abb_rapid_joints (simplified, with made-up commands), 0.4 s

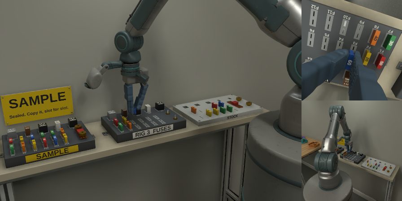R joints -15 46 93 -1 41 26, 606 151 64, 0 -1 -100, 19 98 -1, 7. Torso joints 264. Base. Camera -322 745 489, 76 -56 -34, -59 -80 -2
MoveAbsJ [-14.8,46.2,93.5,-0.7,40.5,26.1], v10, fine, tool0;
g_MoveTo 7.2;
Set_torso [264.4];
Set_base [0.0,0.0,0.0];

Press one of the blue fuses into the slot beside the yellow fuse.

MoveAbsJ [-15.4,48.3,92.9,-0.2,38.7,26.3], v60, fine, tool0;
g_MoveTo 0.0;
Set_base [0.0,-0.1,0.0];
